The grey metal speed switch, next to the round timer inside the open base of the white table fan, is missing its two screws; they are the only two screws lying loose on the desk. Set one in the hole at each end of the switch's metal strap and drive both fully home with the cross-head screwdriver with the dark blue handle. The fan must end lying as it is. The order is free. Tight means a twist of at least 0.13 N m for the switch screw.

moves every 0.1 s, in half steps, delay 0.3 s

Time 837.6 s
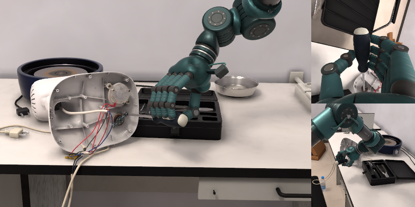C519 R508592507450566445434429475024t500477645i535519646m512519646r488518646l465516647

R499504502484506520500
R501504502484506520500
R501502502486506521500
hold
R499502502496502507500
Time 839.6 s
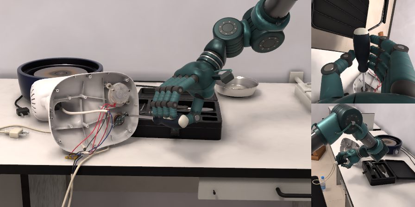C519 R509592507451568445433431474024t500477645i535519646m512519646r488518646l465516647

R494496498520492472500
R494496498523492471500
R495496496523492471500
R495496496523492471500
R497498497521492470500
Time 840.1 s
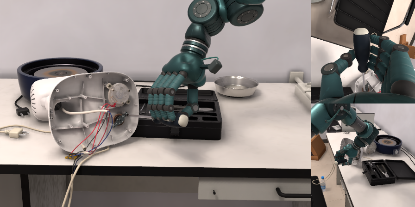C519 R508592506473585455422453459024t500477645i535519646m512519646r488518646l465516647

R495496496521490470500
R495498496521490470500
R493498496523492471500
R493500496523492471500
R495500496523492471500
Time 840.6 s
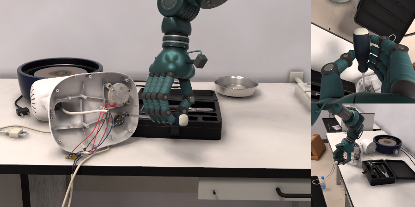C519 R508591506499596471417483447024t500477645i535519646m512519646r488518646l465516647

R495500496523490471500
R495500496523490471500
R493500496521492470500
R493502496521492469500
R495504496521490469500
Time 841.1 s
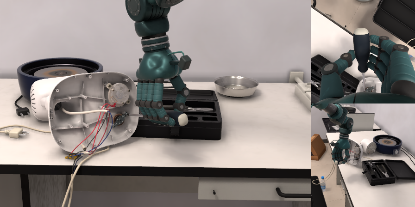C519 R507591505525596490421514440024t500477645i535519646m512519646r488518646l465516647

R495504496523490471500
R495504496523490471500
R495504495520492472500
R497504497514494481500
hold
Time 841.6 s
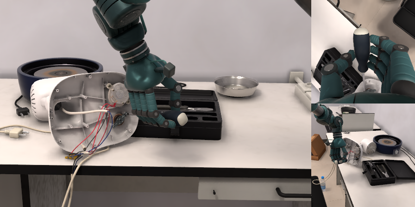C519 R506591505549587510433544440024t500477645i535519646m512519646r488518646l465516647

hold
R500502500501500498500
hold
R500500500
hold
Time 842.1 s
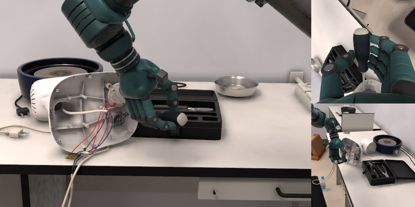C519 R506592505556582516439553441024t500477645i535519646m512519646r488518646l465516647

hold
R499500502
R499500504
hold
R499500502
R499500502
R499500502
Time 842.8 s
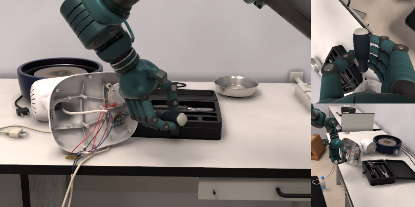C519 R506592505556581516439553441024t500477645i535519646m512519646r488518646l465516647

hold
hold
R498500501
hold
hold
R499500502
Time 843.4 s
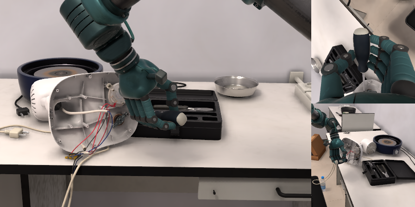C519 R506592506556581516439553442024t500477645i535519646m512519646r488518646l465516647

R499500502496502505500
R499498504493502509500
R501498504493504510500
R499498504492504512500
R501498504489504516500
R501498504489504518500
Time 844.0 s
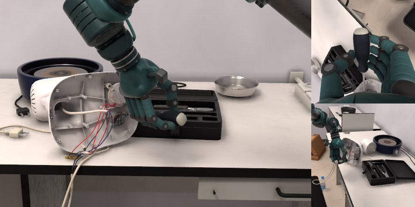C519 R506592506552584512436549441024t500477645i535519646m512519646r488518646l465516647

R503498505486504519500
R501496504486506521500
R501498504486506521500
R501498504486506521500
R503498505486506521500
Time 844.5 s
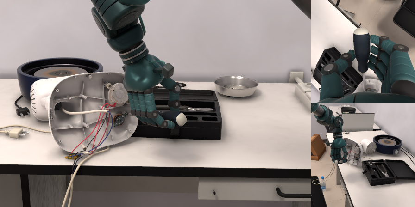C519 R506592506542591503428535439024t500477645i535519646m512519646r488518646l465516647

R502498507483506522500
R502498507483506522500
R503496505486506521500
R501498504486506521500
R501500504485506523500
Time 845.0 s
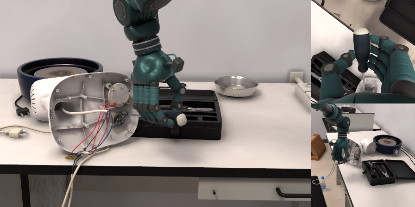C519 R506592506525596489421514440024t500477645i535519646m512519646r488518646l465516647

R503500505485506523500
R503500505486506521500
R503500505484506520500
R503500505483506522500
R503500505483506522500
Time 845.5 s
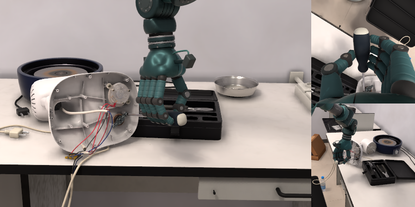C519 R507592507507597477417493444024t500477645i535519646m512519646r488518646l465516647

R503500505485506523500
R503500505486506521500
R503500505486506521500
R503502505483506522500
R503502505483506522500
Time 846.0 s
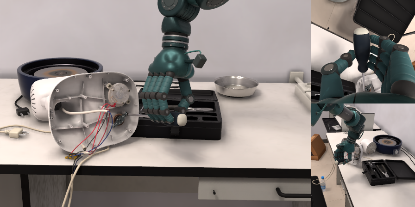C519 R507592507488593465418471451024t500477645i535519646m512519646r488518646l465516647

R503502505486506521500
R501502502486506521500
R501502502486506521500
R503502505484506520500
R503502505483506522500
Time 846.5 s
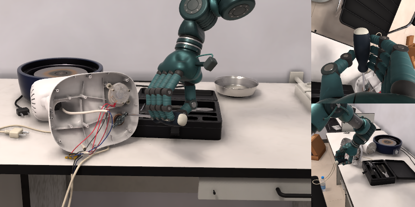C519 R508592507469583454423450461024t500477645i535519646m512519646r488518646l465516647

R503502503485508523500
R501502502486508521500
R501504502484506520500
R503504505485506523500
R501504504486506521500
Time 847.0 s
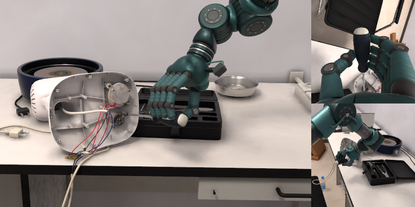C519 R508592507454571447431434471024t500477645i535519646m512519646r488518646l465516647

R501502502486506521500
R501504502486506521500
R501504502484506520500
R499504502486506521500
R501502502490504514500m500485494r500490496l500488495
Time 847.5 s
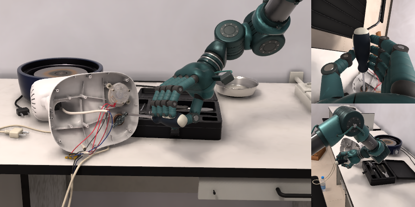C519 R509593508439553441444419485024t500477645i535519646m512519646r488518646l465516647

hold
hold
hold
R501500498
R501500496
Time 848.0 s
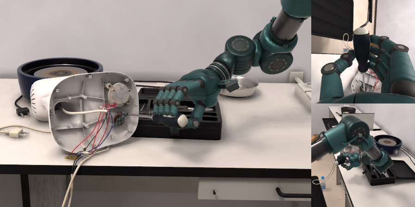C519 R509593508433543439451413492024t500476645i535519646m512519646r488518646l465516646

R502498494
R501498496502500499500
R499496498509496490500
R497496497516494480500
R497494497520492472500
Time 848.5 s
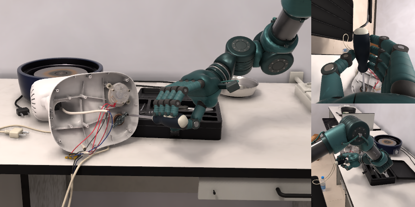C519 R509593507433543439451413492024t500476645i535519646m512519646r488517646l465515646

R498494499521492470500
R496494499521492470500
R496494499521492470500
R496494499521492470500
R496496499522492473500
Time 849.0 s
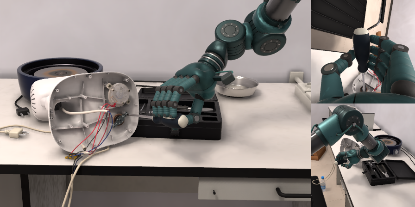C519 R509592507449566444434429475024t500476645i535518646m512519646r488517646l465515646

R494496498522490473500
R494496498521490470500
R495496496521492470500
R495496496523492471500
R495496496523492471500
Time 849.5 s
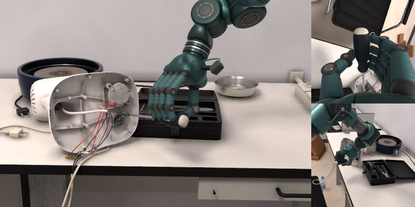C519 R508592506473585455422453459024t500476645i535518646m512519646r488517646l465515646

R495496496521492470500
R495498496521492470500l500490496
R495498496523490471500
R495500496523490471500
R495500496523492471500
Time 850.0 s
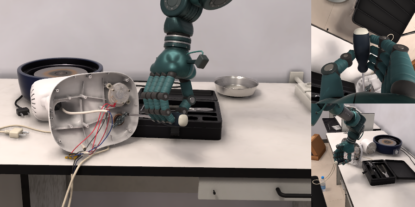C519 R507591506496595469417480448024t500476645i535518646m512519646r488517646l465515646

R493500496523492471500
R493500496521490470500
R495502496521490470500
R495504496523492471500
R495504496523492469500
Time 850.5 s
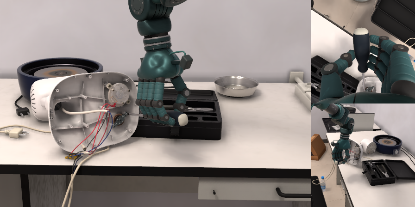C519 R507591505522597488420511441024t500476645i535518646m512519646r488517646l465516646

R495502496521490469500
R495504496521490470500
R495504496520492472500
R497504497514494481500
hold
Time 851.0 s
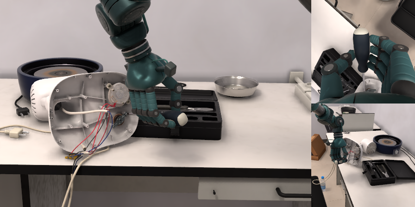C519 R506591505547588507432541440024t500476645i535518646m512519646r488517646l465516646

R500502500
hold
hold
hold
R501500502
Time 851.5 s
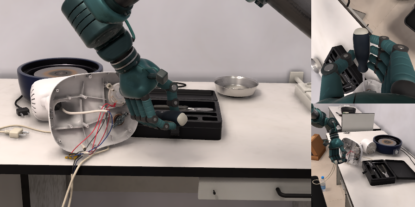C519 R506592505555582516439553441024t500476645i535518646m512519646r488517646l465516646

R501502504
hold
R499500502
R499498502
R499500504
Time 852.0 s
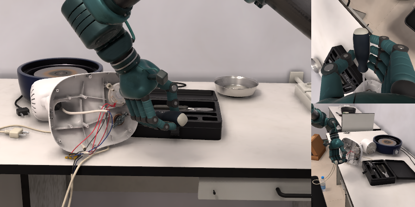C519 R506592505555582516439553441024t500476645i535518646m512519646r488517646l465516646

hold
hold
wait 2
R499500502
hold
hold
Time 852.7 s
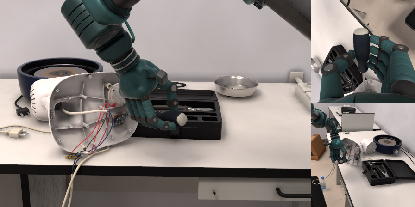C519 R506592506555582516439553441024t500476645i535518646m512519646r488517646l465516646

R499500502499502504500
R499498502496502507500
R499498504493504510500
R499498504490504514500
R501498504489504516500
R501498504489504518500
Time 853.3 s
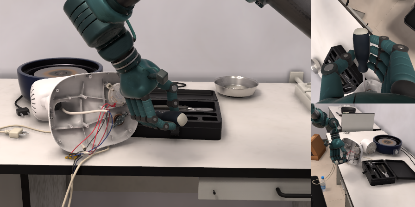C519 R506592506553584514437550441024t500476645i535518646m512519646r488518646l465516646

R501498504486506519500
R501496504486506521500
R501498504486506521500
R501498504486506521500
R503498505484506520500
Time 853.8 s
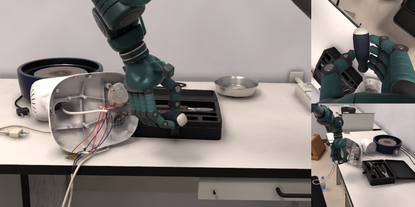C519 R506592506542591503428535440024t500476645i535518646m512519646r488518646l465516646

R503498505483506522500
R501498504485506523500
R501496504486506521500
R503498505486506521500i500487495m500486494r500491497
R503500505485506523500
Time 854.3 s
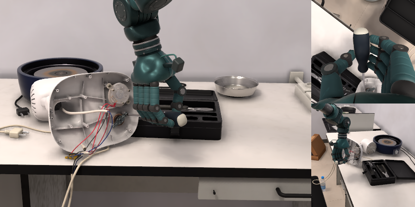C519 R506592506525596489421514440024t500476645i535518646m512519646r488518646l465516646

R503500505483506522500
R503500505483506522500
R503500505486506521500
R503500505486506521500
R501500504484506520500
